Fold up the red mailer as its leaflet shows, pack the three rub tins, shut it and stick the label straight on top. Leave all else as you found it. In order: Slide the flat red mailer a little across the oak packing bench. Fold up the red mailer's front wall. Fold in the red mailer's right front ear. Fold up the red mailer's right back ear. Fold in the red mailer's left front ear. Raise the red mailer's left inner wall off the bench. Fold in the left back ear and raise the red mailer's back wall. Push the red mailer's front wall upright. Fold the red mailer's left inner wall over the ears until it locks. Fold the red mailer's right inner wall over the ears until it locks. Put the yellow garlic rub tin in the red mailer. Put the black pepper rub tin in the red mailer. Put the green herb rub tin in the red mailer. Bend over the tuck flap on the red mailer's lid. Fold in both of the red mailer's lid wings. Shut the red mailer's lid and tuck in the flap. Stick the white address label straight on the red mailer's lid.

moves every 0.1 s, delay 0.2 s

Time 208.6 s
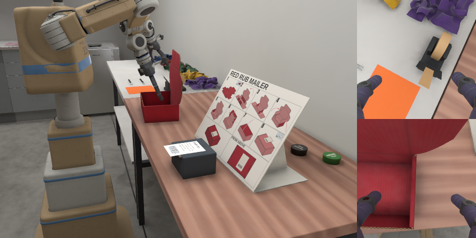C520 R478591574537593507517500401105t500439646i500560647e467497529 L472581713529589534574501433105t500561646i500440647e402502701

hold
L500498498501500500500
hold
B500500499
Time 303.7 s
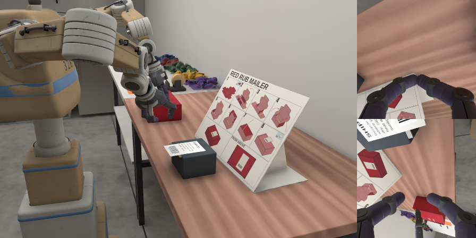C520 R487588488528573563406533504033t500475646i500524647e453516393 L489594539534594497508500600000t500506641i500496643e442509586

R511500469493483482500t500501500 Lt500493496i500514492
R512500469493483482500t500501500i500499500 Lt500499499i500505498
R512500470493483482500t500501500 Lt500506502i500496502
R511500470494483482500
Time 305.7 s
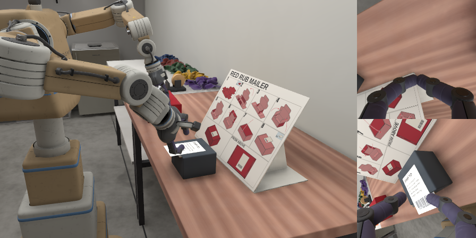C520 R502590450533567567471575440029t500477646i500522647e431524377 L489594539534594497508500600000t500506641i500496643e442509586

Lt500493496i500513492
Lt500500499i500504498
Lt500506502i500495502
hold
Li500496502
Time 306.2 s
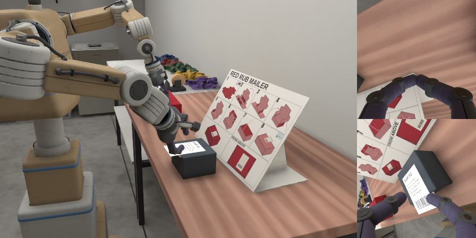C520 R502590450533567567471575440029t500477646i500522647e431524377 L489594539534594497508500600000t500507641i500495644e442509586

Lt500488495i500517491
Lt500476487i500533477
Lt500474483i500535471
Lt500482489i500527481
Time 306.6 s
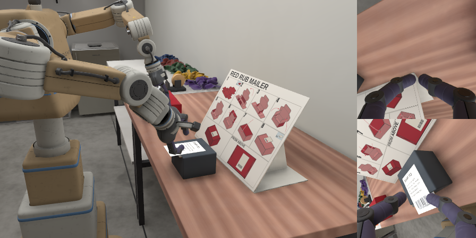C520 R502590450533567567471575440029t500477646i500522647e431524377 L489594539534594497508500600000t500507642i500496643e442509586

Lt500489493i500519488
Lt500495497i500510495
Lt500502500i500501500
Lt500506502i500495503
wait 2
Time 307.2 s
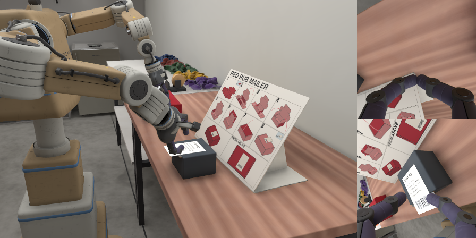C520 R502590450533567567471575440029t500477646i500522647e431524377 L489594539534594497508500600000t500509642i500494644e442509586

Lt500487494i500517490
Lt500475486i500533476
Lt500474484i500535472
Lt500482489i500527481
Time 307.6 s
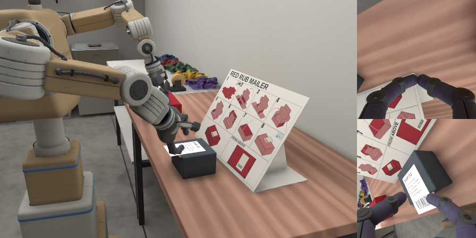C520 R502590450533567567471575440029t500477646i500522647e431524377 L489594539534594497508500600000t500506641i500496643e442509586

Lt500489494i500519489
Lt500495498i500510495
Lt500502501i500501500
R496500503502500499500 Lt500506502i500495503
R488505507508500496500
R481510511513500493500 Lt500501500i500500499
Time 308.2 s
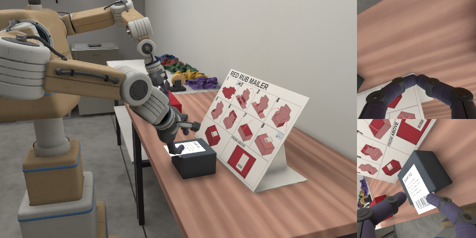C520 R502590450533566568471575441029t500477646i500522647e431524377 L489594539534594497508500600000t500509642i500494645e442509586

R478512512515500492500 Lt500485493i500520488
R477513513516500492500 Lt500474485i500535474
R478513513516500492500 Lt500476485i500532475
R479512513516500492500e512514507 Lt500484490i500525483
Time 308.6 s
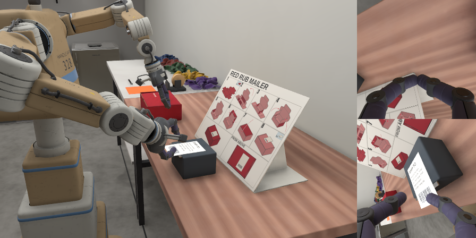C520 R493595456539546580480589458028t500477646i500522647e426529376 L489594539534594497508500600000t500506641i500496643e442509586

R479513513516500492500e516522509 Lt500490494i500517490
R482515512516500492500e521530514 Lt500497498i500508496
R491517509515501493500e522539519 Lt500503501i500499501
R500517507513501494500e518540521 Lt500505502i500495503
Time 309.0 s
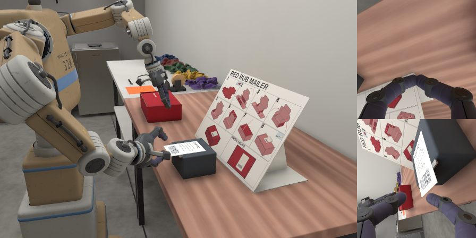C520 R486601461542523588490597479028t500477646i500522647e432537379 L489594539534594497508500600000t500506641i500495643e442509586

R508510507
R513503507 Lt500499500i500502500
R514499506 Lt500485493i500521488
R511498505 Lt500474485i500536474
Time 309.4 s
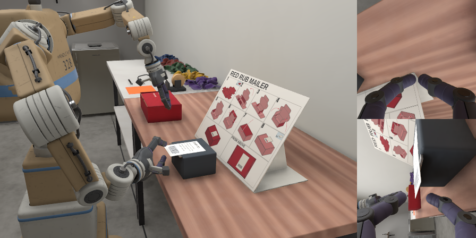C520 R489607464544511589495599491028t500477646i500522647e438548386 L489594539534594497508500600002t500510643i500492645e442509586

Lt500476485i500534473
Lt500483490i500526482
Lt500490494i500518489
Lt500496498i500509495
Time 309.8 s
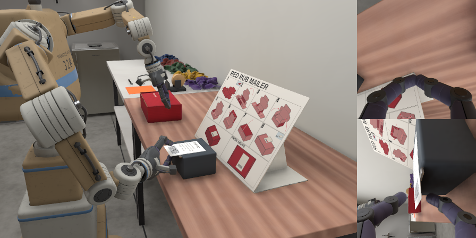C520 R492606465544511589495599491028t500477646i500522647e439549387 L489594539534594497508500600000t500505641i500495644e442509586

Lt500503501i500500501
Lt500505502i500496502
Rt500504500i500495500 Li500496502
Lt500496499i500506497
Rt500504500i500495500 Lt500483491i500524485
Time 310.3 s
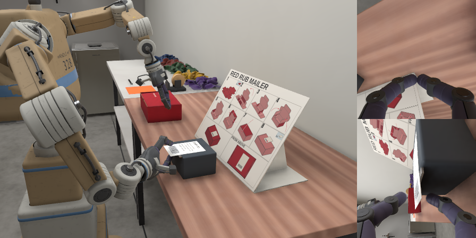C520 R492607465544511589495599491026t500478646i500521647e439549387 L489594539534594497508500600002t500510643i500492645e442509586

Rt500504500i500495500 Lt500473483i500537471
Rt500504500i500495500 Lt500477485i500532475
Rt500504500i500495500 Lt500484491i500525484
Rt500504500i500495500 Lt500491495i500517491
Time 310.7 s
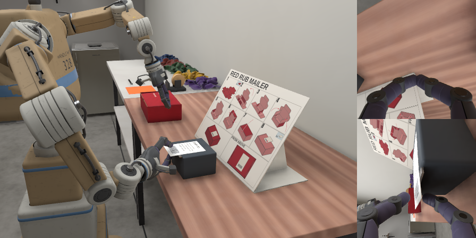C520 R492606465544511589495599491014t500484646i500515647e439549387 L489594539534594497508500600000t500505641i500496643e442509586

Rt500504500i500495500 Lt500497498i500508496
Rt500504500i500495500 Lt500504501i500498501
Rt500504500i500494500 Lt500505501i500495502
Rt500504500i500495500 Lt500504501
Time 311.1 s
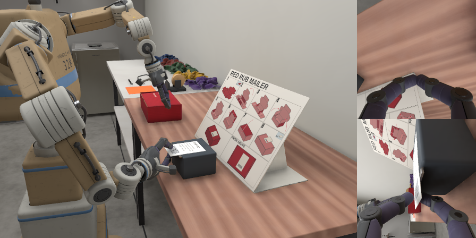C520 R492606465544511589495599491004t500489646i500509647e439549387 L489594539534594497508500600000t500508642i500495644e442509586

Rt500504500 Lt500496499i500506498
Rt500501499i500497498 Lt500482492i500525485
Rt500505497i500491495 Lt500472484i500537472
Rt500509496i500485492 Lt500477486i500532475
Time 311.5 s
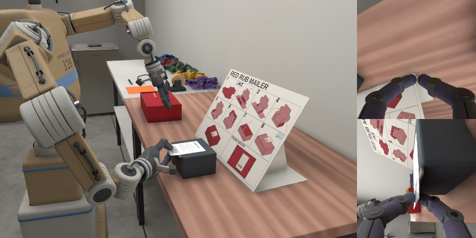C520 R492606465544511589495599491000t500491646i500507647e439549387 L489594539534594497508500600000t500507642i500496644e442509586

Rt500510496i500484492 Lt500484490i500525483
Lt500491494i500517490
Ri500484492 Lt500497498i500508496
R499497500 Lt500504501i500498501
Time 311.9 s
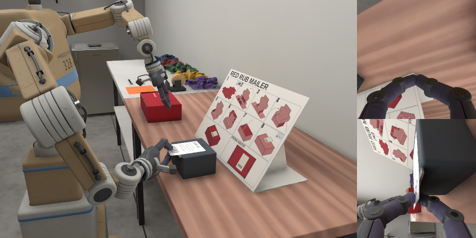C520 R492606465544511589495599491000t500493645i500505646e439549387 L489594539534594497508500600000t500505641i500495644e442509586

R496487499 Lt500505502i500496502
R492477498 Li500496502
R486474496t500509495 Lt500496499i500506498
R483474496 Lt500482491i500524485
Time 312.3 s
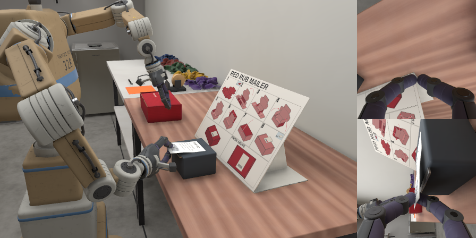C520 R491602464544511589495599490000t500493646i500504646e437545384 L489594539534594497508500600002t500511643i500492645e442509586

R481477495 Lt500473483i500537471
R482480495 Lt500477486i500533475
R488486497 Lt500484490i500525483
Lt500491494i500517490
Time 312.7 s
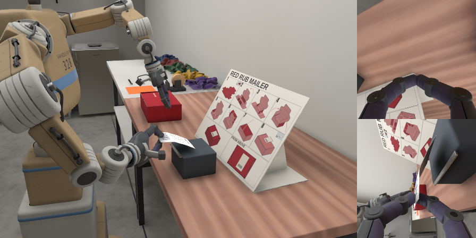C520 R483593462544511589495599490000t500492645i500504646e429537378 L489594539534594497508500600000t500505642i500496643e442509586

Lt500497498i500508496
Lt500503501i500498501
Lt500505502i500495502
Li500496502
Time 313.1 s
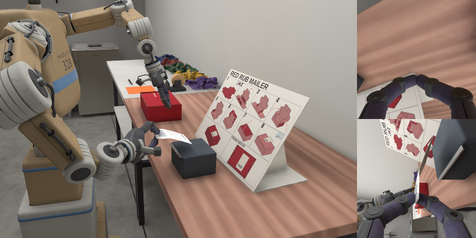C520 R482592462544511589495599491000t500492645i500504646e428536377 L489594539534594497508500600000t500508642i500495644e442509586

Lt500496499i500506498
Lt500482491i500525485
Lt500472483i500537471
Lt500477486i500532476
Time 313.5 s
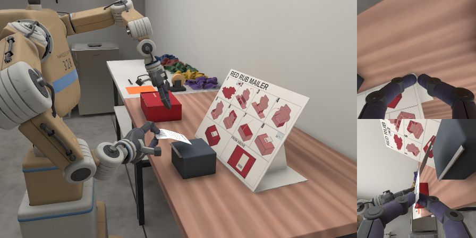C520 R482592462544511589495599491000t500492645i500504646e428536377 L489594539534594497508500600000t500507642i500496644e442509586

Lt500484491i500524484
Lt500491495i500516491
Lt500498498i500507497
Lt500504501i500498501
Lt500505501i500496502
Li500496502
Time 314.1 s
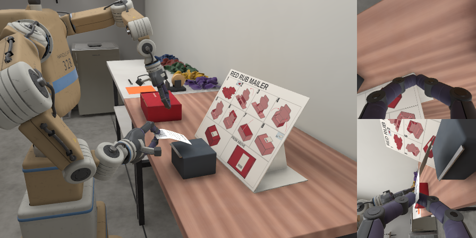C520 R482592462544511589495599491000t500492645i500504646e428536377 L489594539534594497508500600000t500507642i500495644e442509586

Lt500491496i500513493
Lt500478489i500530480
Lt500473483i500536471
Lt500480488i500529479
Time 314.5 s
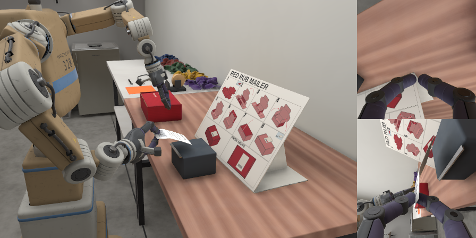C520 R482592462544511589495599491000t500492645i500504646e428536377 L489594539534594497508500600000t500507642i500496644e442509586

Ri500486493 Lt500487492i500521486
Lt500494496i500513493
Lt500500499i500504498
Lt500506502i500495502
hold
Li500496502
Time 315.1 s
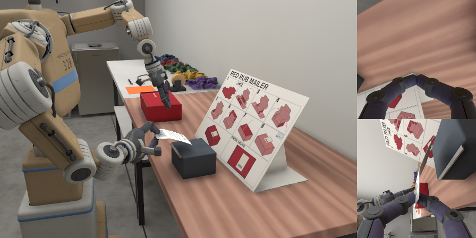C520 R482592462544511589495599491000t500492645i500504646e428536377 L489594539534594497508500600000t500507642i500495644e442509586

Lt500490496i500514493
Lt500478488i500531480
Lt500473483i500536471
Lt500480488i500528479
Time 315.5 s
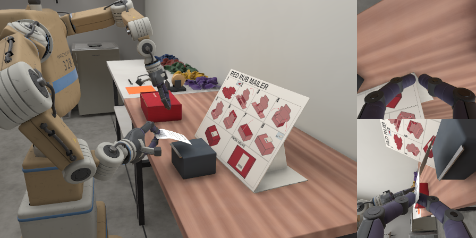C520 R482592462544511589495599491000t500492645i500504646e428536377 L489594539534594497508500600000t500507642i500495643e442509586

Lt500487493i500521487
R499498502 Lt500494496i500512493
R501494517 Lt500500499i500503499
R504489538500501501500 Lt500506502i500495503
R506485551500502503500
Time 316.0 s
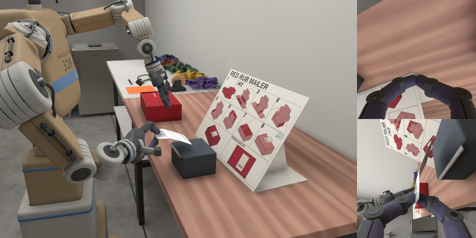C520 R483591462544511589495599490000t500492645i500504646e429536378 L489594539534594497508500600000t500506641i500495643e442509586

R507485553499503503500 Lt500502501i500498501
R506485553498503503500e530510520 Lt500487494i500519489
R506484553499502503500e534509525 Lt500475486i500534475
R506485550499502503500 Lt500475484i500534473
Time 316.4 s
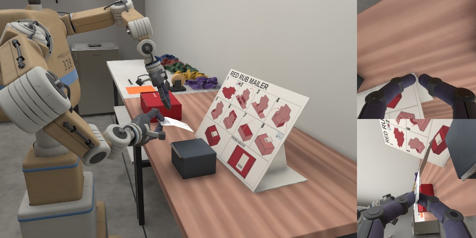C520 R486586483546513588491599490000t500492645i500504646e440541384 L489594539534594497508500600002t500510643i500492645e442509586

R505487546499502503500 Lt500483489i500526482
R502490531499502502500 Lt500489494i500518489
R500495512 Lt500496497i500509495
Lt500502501i500500501
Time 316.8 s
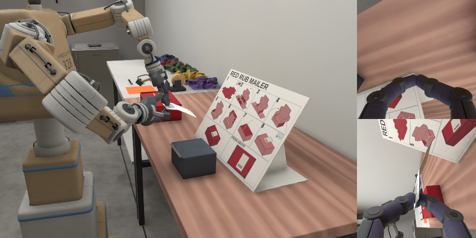C520 R489581504548516586487599489000t500492645i500504646e451544395 L489594539534594497508500600000t500506641i500496643e442509586

Lt500506502i500495503
hold
Lt500500501i500500501
Lt500485494i500520489
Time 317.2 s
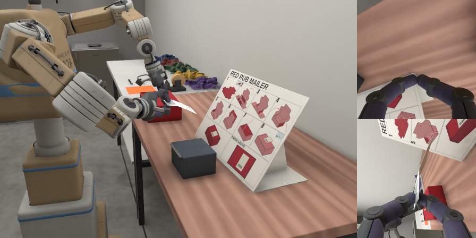C520 R489580505549516586486598489000t500492645i500504646e452545395 L489594539534594497508500600001t500510643i500492645e442509586

Lt500474486i500535475
Lt500474483i500535471 B500506500
Lt500481488i500529479 B500518501
Lt500488492i500521486 B500530501
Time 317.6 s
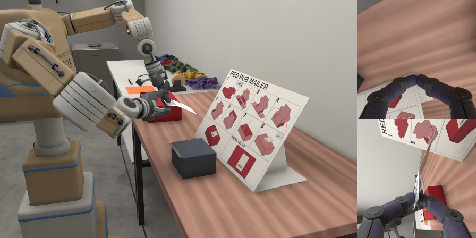C520 R489581505549516586486598489000t500492645i500504646e452545396 L489594539534594497508500600000t500505642i500495644e442509587

Lt500494497i500512493 B500540501
Lt500501500i500503499 B501550502
Lt500506502i500496502 B501558503
Li500496502 B500563503
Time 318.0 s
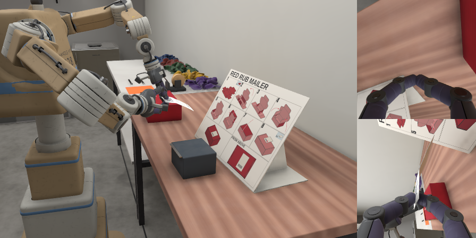C520 R486580520548516586486598489000t500492645i500504646e449545413 L486594554534594497508500600000t500506642i500495644e438509604

B500565503
Lt500489495i500515492 B500563503
Lt500476487i500532478 B500562503
Lt500474483i500536471 B500555502
